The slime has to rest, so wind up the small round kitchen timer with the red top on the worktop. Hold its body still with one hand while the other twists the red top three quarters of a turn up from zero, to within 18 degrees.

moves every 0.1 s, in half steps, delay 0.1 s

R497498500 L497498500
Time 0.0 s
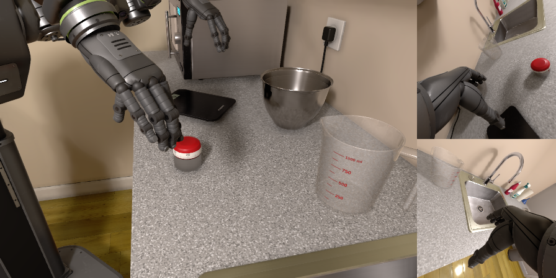C531 R480545335500600500584500445081t513490603i518589604m503590605r489590602l476588586e397487306 L497542434500600500416500555081t513510603i518411604m503410605r489410602l476412586e438529503

hold
Ri501500500r500491501l500498501
Rm501500500r500464495l502480506
Ri502500500m502500500r502447473l505455497
Rr502457456l506449473
Rl503468461
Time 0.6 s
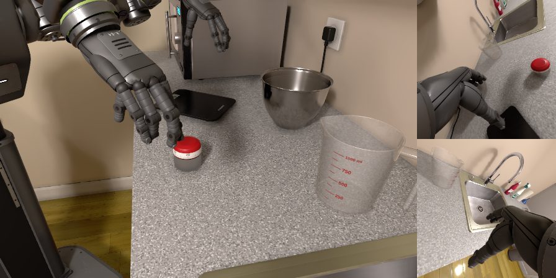C531 R480545336500600500584500445081t513490603i519589604m504590605r489553596l478565591e397487306 L497542434500600500416500555081t513510603i518411604m503410605r489410602l476412586e438529503

Rl502490471
Rl500500486
Rr500501496l501501495
hold
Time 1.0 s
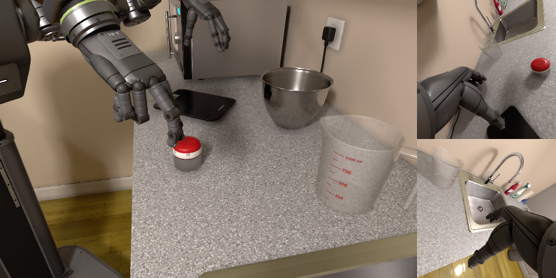C531 R480545336500600500584500445081t513489603i520589604m505590605r491533559l482532553e397487306 L497542434500600500416500555081t513510603i518411604m503410605r489410602l476412586e438529503

Li501500500r500509501l500502501
Rr500500499 Lm501500500r500536496l502520506
Li502500500m502500500r502554473l505545497
Lr502543457l506551473
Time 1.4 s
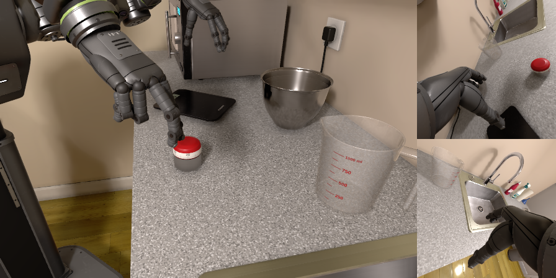C531 R480545336500600500584500445081t513489603i520589604m505590605r491534556l482533550e397487306 L497542434500600500416500555081t513510603i518411604m504410605r489424603l477418589e438529503

Lr502520462l503532461
Lr501503481l501510471
Ll500500486
Lr500499496l501499495
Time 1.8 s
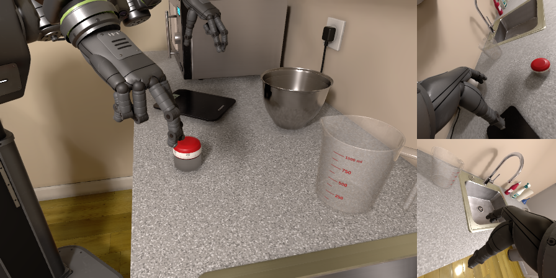C531 R480545336500600500584500445081t513489603i520589604m505590605r491534556l482533550e397487306 L497542434500600500416500555081t513511603i520411604m505410605r492467560l482468555e438529503

R496502501503500497500 L495496491499498498500
R494506505508502494500 L494490477496492495500
R491516515516502487500 L494482448491484495500
R489526522526504481500 L493472418484476493500
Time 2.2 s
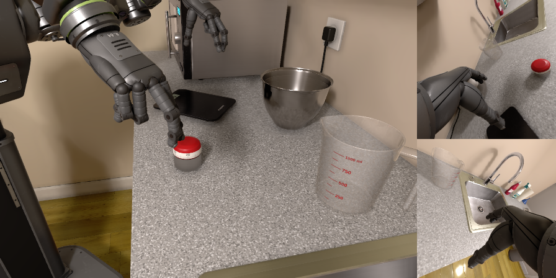C531 R480545336502600502584500445081t513489603i520589604m505590605r491534556l482533550e397488305 L497541432501600499415501552081t513511603i520411604m505410605r492466556l482467550e440528502

R487536529534506475500 L495472399480472498500
R487540531538506474500 L495478396481470505500
R488540533540506473500e491526474 L494498407484470513500e560446454
R486540534538506474500e491540466 L493520421491472518500e552444456
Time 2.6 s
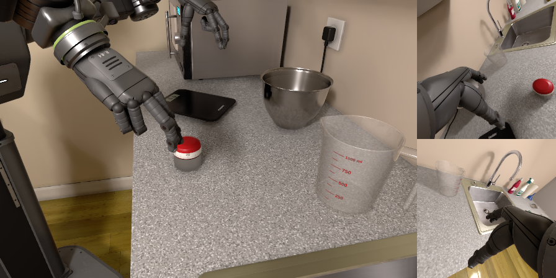C531 R479550341513598517582499443081t513489603i520589604m505590605r491534556l482533550e395491300 L496538418502600490409506540081t513511603i520411604m505410605r492466556l482467550e447523498

R486540537538506474500e495548465 L490542436497470518500e540440457
R485542538538506474500e498564463 L487560446502466519500e539436453
R486544540537506473500e501572466 L483570447506462513500e539428443
R484550541537506473500e504582471 L481574448509458508500e540418432
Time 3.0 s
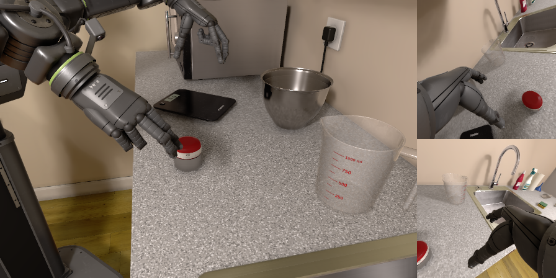C531 R478556347529589536580499440081t513489603i520589604m505590605r491534556l482533550e394498295 L495543406494599487403497524081t513511603i520411604m505410605r492466556l482467550e455514490

R484554547537506473500 L481574451511458504500e539406412
R484560554538506474500 L481572451513456500500e541402395
R484566562538506474500e512638490 L479570452513456497500e536400373
R485570567538506474500e504670499 L479568452513456494500e532408353
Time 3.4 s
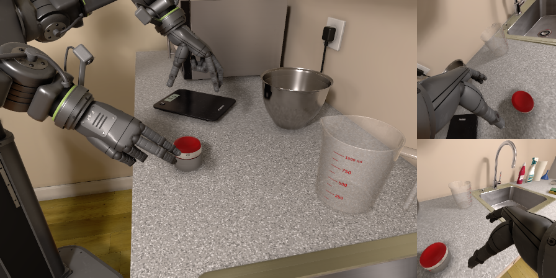C531 R477565355543574552577499437081t513489603i520589604m505590605r491534556l482533550e395513291 L492556398493599491400493500081t513511603i520411604m505410605r492466556l482467550e461499477

R483570565537506473500e492690509 L481562454511458494500e525422346
R484564559534506475500e478690520 L482554455509460492500e520448353
R485554548526504479500e472660525 L484542464508468494500
R489540537519504485500e473620527 L487532474506476495500
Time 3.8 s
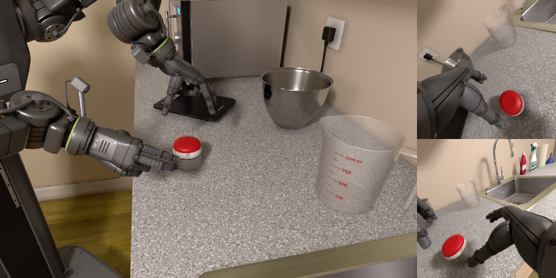C531 R475577368555553565575502434081t513489603i520589604m505590605r491534556l482533550e394548293 L489568390498600498404497473081t513511603i520411604m505410605r492466556l482467550e466485448

R493524523512502490500e480574519 L490518485505486496500
hold
hold
R497500500
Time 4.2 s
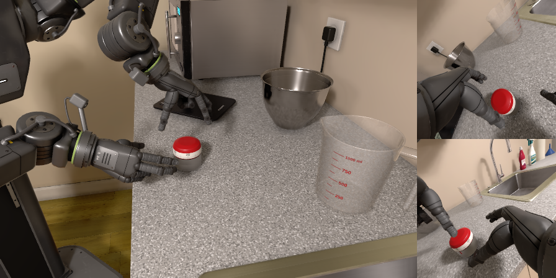C531 R474581372558546567575503434081t513489603i520589604m505590605r491534556l482533550e391556295 L488571387500600500406500465081t513511603i520411604m505410605r492466556l482467550e467485442

hold
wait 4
R497498500 L497496500
hold
hold
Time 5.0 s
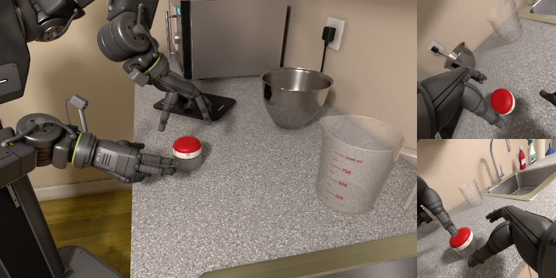C531 R474581372558545567575503434081t513489603i520589604m505590605r491534556l482533550e391557295 L488571387500600500406500465081t513511603i520411604m505410605r492466556l482467550e467485442

hold
R498500501 L497500500i500501500
R507512512e504522517 L497506500t500495501i500508501m500505500
R519526526e508540535 L498514501500502500500
R533538540 L498520501500504500500t500495501i500506501m500505500
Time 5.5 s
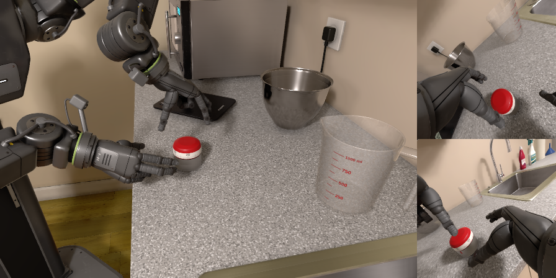C531 R475581372558545567575502434081t513489603i520589604m505590605r491534556l482533550e391557295 L488571387500600500406500465081t513509604i520414605m505412605r492466556l482467550e467485442

R542542551t500503501i500495501m500497500e522550565 L498524501t500494500m500505500
R544540554t500505501m500495500 L498526501498504501500t500497500i501500500m500501500
R543532553m500495500 L498524501500504500500t500490501i500505500m500504500r500500499l500500499
R535520543t500510502i500495501m500494500r500500499l500500499 L498520501t500499500i500501500m500502500l500501500
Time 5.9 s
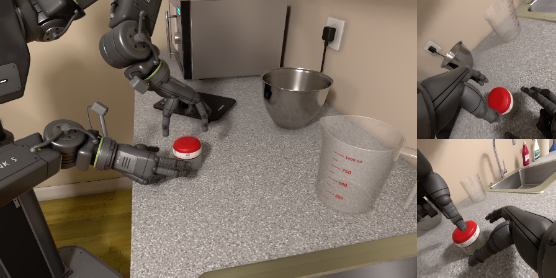C531 R481588379558545567575503434081t513492604i520585605m505587605r491534556l482533550e394565305 L488575387500600500406500467071t513502604i520420606m505418605r492466556l482467550e468487441

R526510535t500501500i500501500m500499500l500499500 L497514500t500490500i499503500m500505500l500500499
R515502521t500499500i500501500 Lt500503500i500498500m500501500l500500501
hold
Lr500500501
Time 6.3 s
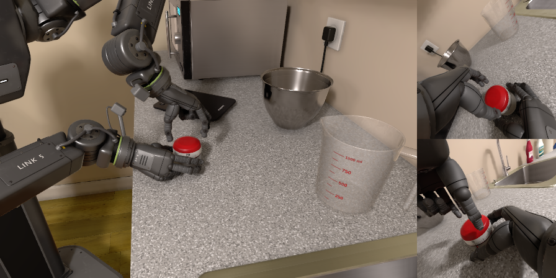C531 R487591386558545567575503434076t513496605i520584606m505584605r491534555l482532550e398568313 L488578388500600500405500468063t513497605i520422606m505421605r492466555l482467550e469488440

hold
hold
Rt500502500i500498500m500497500 Ll500500499
Rt500508500i500492500m500492500
Rt500511500i500489500m500488500
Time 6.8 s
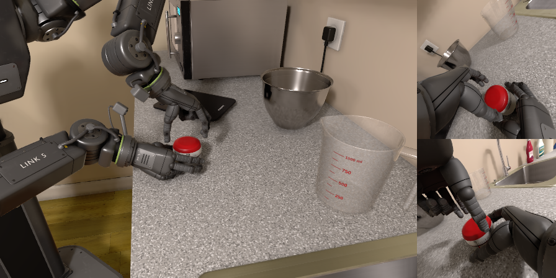C531 R487591386558545567575503434074t513496605i520582606m505582605r491534555l482532550e398568313 L488578388500600500405500468068t513501605i520421606m505421605r492466556l482467550e469488440

Rt500510500i500490500m500488500
Rt500510500i500490500m500489500
Rt500506500i500499500m500498500
Rt501522499i499493500m500492499r500501498l500501498
Rt502537494i499486499m500486497r500500497l501500498
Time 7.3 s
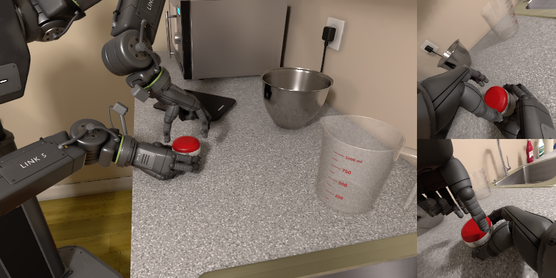C531 R487591386558545567575503434058t513502605i520573606m505572606r491534555l482532550e398568313 L488578388500600500405500468068t513501605i520421606m505421605r492466556l482467550e469488440

Rt503539492i499483499m500483496l501500498 L497502500
Rt503538491i499481498m500481495r500500498l501500498 L497516500
Rt503538491i498480498m499480495r500500498l501500498 L497530500
Rr500500498l500500498 L497532500
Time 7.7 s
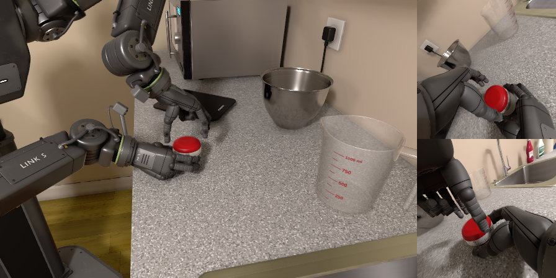C531 R487591386558545567575503434055t513506605i520574606m506573605r492534553l483533548e398568313 L488579388500600500405500468068t513501605i520421606m505421605r492466556l482467550e469489440

Rr500500498l500500498 L497526500
L497514500
Rr500500498l500501498
hold
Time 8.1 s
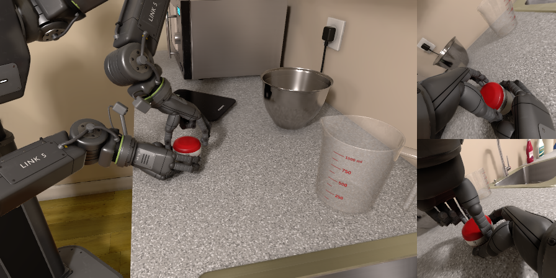C531 R487591386558545567575502434055t513506605i519574606m505573605r492534550l482533545e398568313 L488584388500600500405500468068t513501605i520421606m505421605r492466556l482467550e471491438

Li500501500m500503500
Rr500501499l500501499 Lt500494500i500507500m500508500
Lt500490500i500510500m500512500
Li500510500m500510500
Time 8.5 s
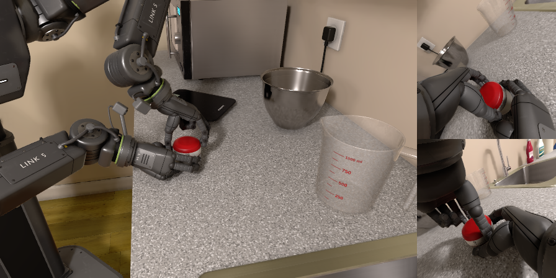C531 R487591386558545567575502434055t513506605i519573606m505573605r492534548l482534544e398568313 L488584388500600500405500468060t513498605i520425606m505425605r492466556l482467550e471491438

Lt500501500i500498500m500501500
Rr500501499l500501499 Lt500488500i499504500m500506499r500500498
Lt501472497i499512499m500513497l500500498
Lt502462492i499518498m500519495r500500497l501500498
L497498500500504500500t502464493
L497498500500524500500t503463491i498519497m500520495r500500498l501500498
L497498500499548498500r500500498
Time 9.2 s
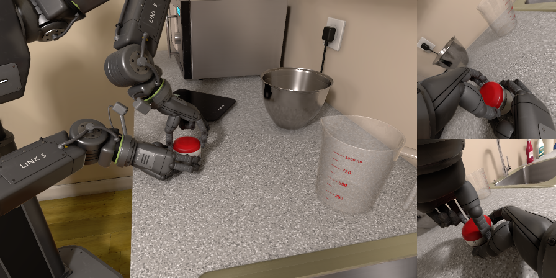C531 R487591386558545567575502434055t513506605i519573606m505573605r492535547l482535543e398568313 L488584388500600500405500468054t513494605i521427606m505427605r492466553l482467548e471491438

L497498500500580500500r500500498l500500498e498514577
R497500500500500500500 L497498500500604500500e493526609
L497498500500620500500t499463492r500500498l500500498
Rt501538491m501481496r499501500 L497498500497626500500
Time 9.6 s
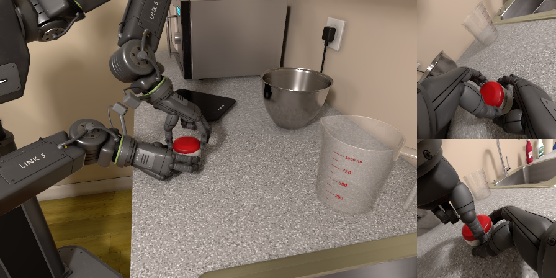C531 R487591386559545567574502433055t514506605i519573606m504573605r492535547l482535543e398568313 L488584388499600501400499504054t516494605i520427605m504428605r492466551l482467546e470493448

L496498498497628500500
L496498498499628498500t498463491i499519498r500499498l500499499e471470537
L496498498499628498500
L497496497499628498500
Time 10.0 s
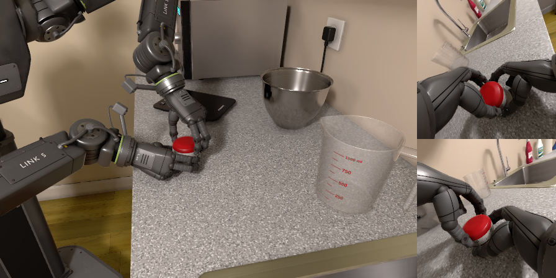C531 R487591386559545567574502433055t513505605i519573606m505573605r491536547l482535542e398568313 L488584388499600500427499569054t514494605i520427605m504428605r492466549l482467544e466494463

R499498498 L497496497497628500500e491428391
L497496497497628500500e505468408
L496496501500620500500r499499499l500499499e518508446
L494498505501606502500e525532477
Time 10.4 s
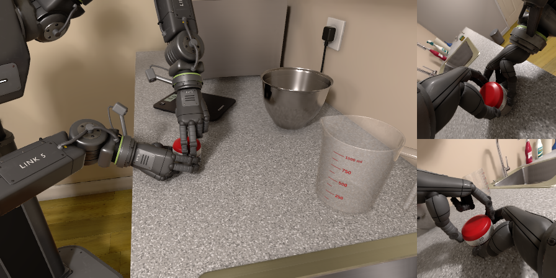C531 R487591385559545567574502433055t513506605i520573606m506573605r491536547l481535542e398568313 L489584387501600499491501600054t513495605i520428605m505428605r492466548l482466544e464482449

L494498505501582502500e525538493
L494498502501560502500e521536501
L496498501503536500500
Lt499471495i499514499m501515497r500499500
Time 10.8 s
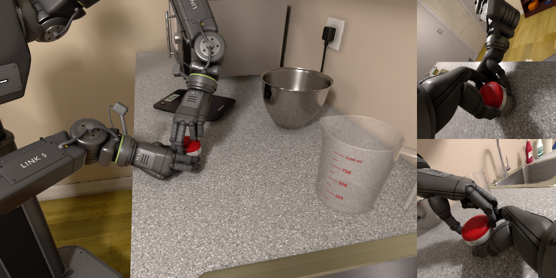C531 R487591386559545567574502433055t513505605i520573606m506572605r491536547l481535542e398568313 L488584388500600499542501591054t513495605i520428605m504428605r491465547l482465543e467487447

L497498500500506500500t499490500i500505500m500505500
Lt500501500i500499500m500499500r500501500
Lt500501500i500499500r500501500
Lt500502500i500499500m500499500
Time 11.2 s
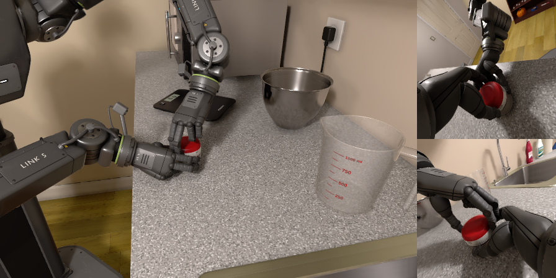C531 R487591386559545567574502433055t513505605i520573606m506572605r491536547l481535542e398568313 L488584388500600500549500587057t513496605i520427605m504427605r491464547l482465543e468488447

Lt500502500i500498500m500499500
Lt500506500i500495500m500495500r500500501l500500501
Li500493500m501492500
Lt500503500i500496500r500501505l500502504
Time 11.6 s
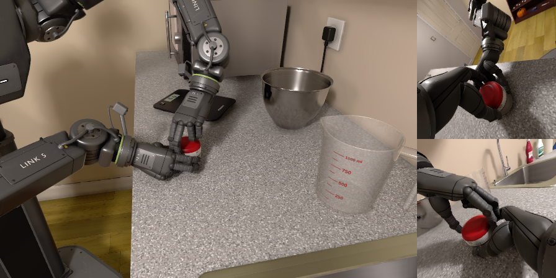C531 R487591386559545567574502433055t513505605i520573606m506573605r491536547l481535542e398568313 L488584388500600500549500587063t513500605i520423605m504424605r491465547l482465543e468488447

Lt499500500i499500500m501497500r500501504l501503504
L496494498t499498500i500501500l501501504
L496480498i500501500r500500502l501500503e496496508
L496466498500496500500t500499500e491492520
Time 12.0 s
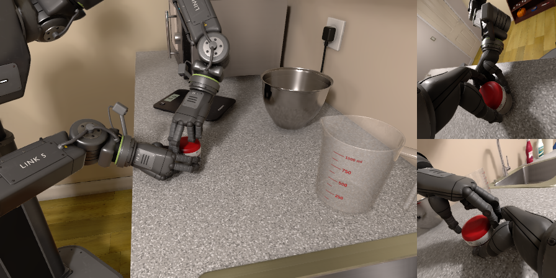C531 R487591386559545567574502433055t513505605i520573606m506573605r491536547l481535542e398568313 L488584388500600500549500587070t512502605i520420605m505419605r491466552l482467548e468488447

L497468500502476499500r500500502e487494541
L497480500502450499500m500502500r500500502l500500501e485496548
L497492500500414500500
L496496498498388501500
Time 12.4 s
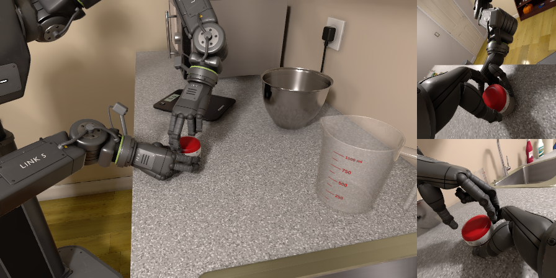C531 R487591386559545567575502433055t513505605i520573606m506573605r491536547l481535542e398568313 L488579387500600500534500594069t512501605i520420605m505419605r492466554l482467550e465486454

L496496498500370500500r500500501
L497498500500364500500
L498498501499362498500e480458460
L500498503500362497500e498486468
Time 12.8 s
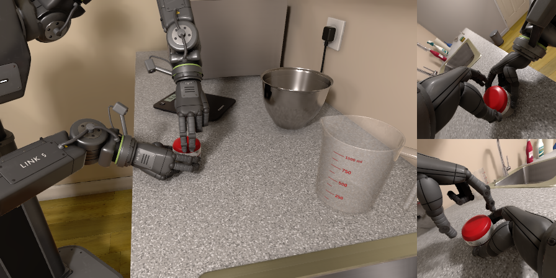C531 R487591386559545567575502433055t513505605i520573606m506573605r491536547l481535542e398568313 L488579387499600500473500596068t512501605i520420605m505420605r492466555l482467550e461480453

L498500504502362499500e519520485
L497502505503362500500e542554494
L494502505503362503500e555578489
L494500505503366503500e553572460
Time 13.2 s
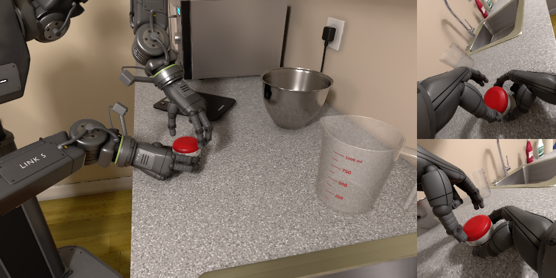C531 R487591386559545567575502433055t513505605i520573606m506573605r491536547l481535542e398568313 L489579387501600498408501540068t512501605i520420605m505420605r492466556l482467550e465483450

L493500503503382503500e538546439
L494498499503406500500e523522433
L495498497502440499500
hold
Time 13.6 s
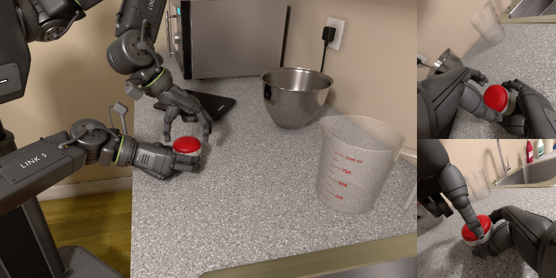C531 R487591386559545567575502433055t513505605i520573606m506573605r491536547l481535542e398568313 L488579388500600499402499481068t512501605i520420605m505420605r492466556l482467550e469489443

Rt501538491i499481498m499481496
hold
hold
hold
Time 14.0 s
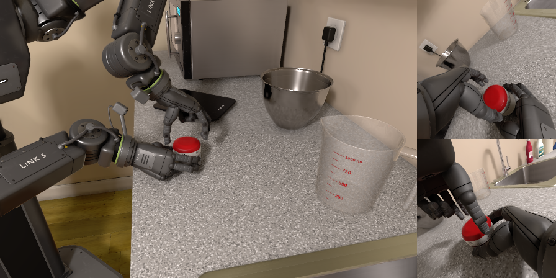C531 R487591386559545567575502433055t513505605i520573606m505573605r491536547l481535542e398568313 L488579388500600500405500468068t512501605i520420605m505420605r492466556l482467550e470489440

hold
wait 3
L496510498
L494522499
L494526499
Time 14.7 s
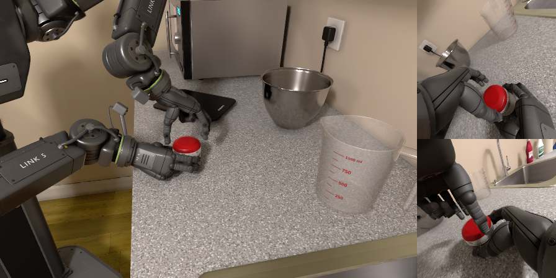C531 R487591386559545567575502433055t512505605i520573606m505573605r491536547l481535542e398568313 L488579387500600500405500469068t512501605i520420605m505420605r492466556l482467550e470489440

L497522500
L497512500
L497506500
hold
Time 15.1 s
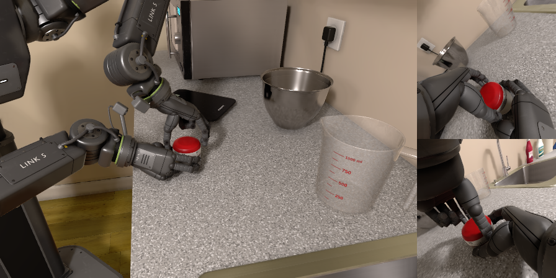C531 R487591386559545567575503433055t512505605i520573606m505573605r491536547l481535542e398568313 L488583387500600500405500469068t512501605i520420605m505420605r492466556l482467550e471491438

Lt500498500i500503500m500503500
Lt500492500i500509500m500508500
Lt500489500i500512500m500512500
Lt500489500i500506500m500511500
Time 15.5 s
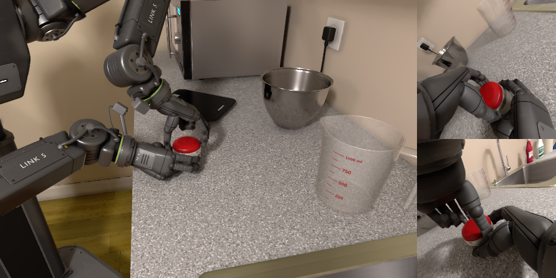C531 R487591386559545567575503433055t512505605i520573606m505573605r491536547l481535542e398568313 L488584387500600500405500469062t513498605i520424605m505424605r492466556l482467550e471492438

Rt503538491 Lt500494500i499503500m500502499
Lt501479498i499510500m500508498r500500498l500500498
Lt502465494i498517499m500516497
Lt503463492i499519498m500518496r500500497l501500498
L497498500500504500500t503462490i498522497m500521495l501500498
L497498500500522500500r500500498
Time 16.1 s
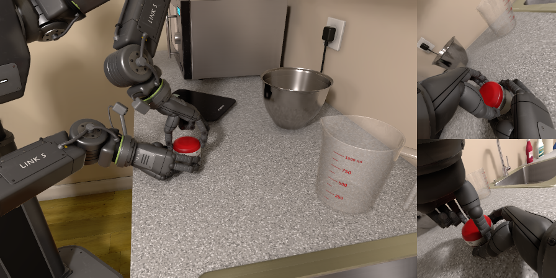C531 R487591386559545567575502433055t513505605i520573606m505573605r491536547l481535542e398568313 L488584387500600500405500469055t512494605i520426605m505426605r492466553l482467548e471492438

L497498500500546500500r500500498l500500498
L497498500500580500500r500500498l500500498e496512575
L497498500500606500500e492524607
L497498500500622500500t501462491r500500498l500499498
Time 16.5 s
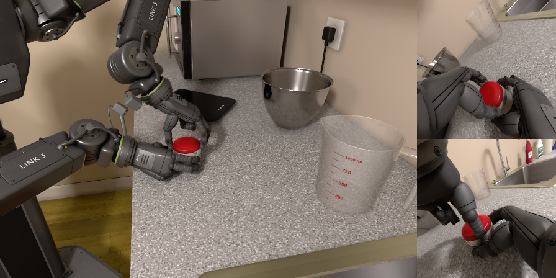C531 R487591386559545567574502433055t513505605i520573606m505573605r491536547l481535542e398568313 L488584387500600500400500497054t514494604i519427605m505427605r492467551l482467545e471492443

L497498500499628498500
L494498499499630498500
L496500498499632498500t500462491m500519496r500499499l500499499
L495500497499632498500
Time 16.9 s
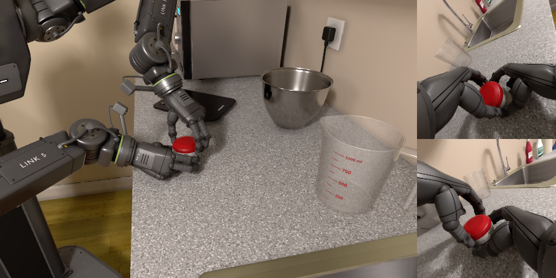C531 R487591386559546567574502433055t513505605i520573606m505572605r491536547l481535542e398568313 L488584388499600500422499563054t514494605i519427605m505427605r492467549l482466544e467495461

L497498497497630500500
L497496497497630500500e492426385
L499496498497628500500i500521498r500499499e507468407
L496498501500622500500e521512450
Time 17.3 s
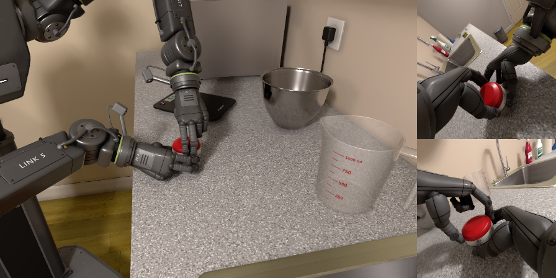C531 R487591385559545567574502433055t513506605i520573606m505573605r491536547l481535542e398568313 L488584387501600499485502599054t513495605i519428605m504428605r492466548l482465543e464483452

L494498505503608500500e527534476
L494498505503584500500e526540491
L496498501503560500500t500460490r500499499e522536498
L496498498503536500500
